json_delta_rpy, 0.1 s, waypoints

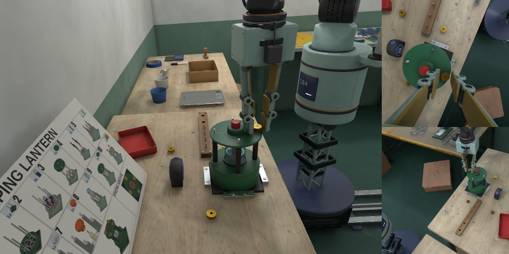R 703 466 179, 0 0 -100, -99 11 0, 31. Base. Camera 1049 998 525, -26 -83 -49, -94 33 -6

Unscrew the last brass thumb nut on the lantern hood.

{"arm": {"position": {"x": -0.1, "y": 0.1, "z": -0.4}, "rotation": {"roll": 0.0, "pitch": 0.0, "yaw": -14.1}, "grip": 0.00}}
